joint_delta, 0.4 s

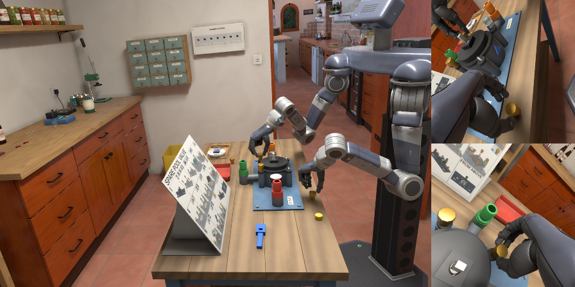R joints 34 32 -55 114 1 -104 43, 476 -177 108, 0 0 -100, 95 -33 0, 16, tips 9 31 123, 25 61 124, 6 64 125, -10 40 61, -21 39 55. L joints 40 12 -46 113 44 -101 -52, 366 91 47, 0 0 -100, -26 97 0, 35, tips 16 -22 124, 23 -72 126, 6 -72 125, -10 -40 66, -22 -39 59. Torso joints 567. Base. Camera 924 1073 659, -18 -92 -34, -97 23 -10

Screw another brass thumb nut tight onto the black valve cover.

R334501614444351388655484t513532486i497487495m499483493r500500497l500500497 L501498500501500499499499t500500500i500500500m500500500r500500500l501500500 B500500500
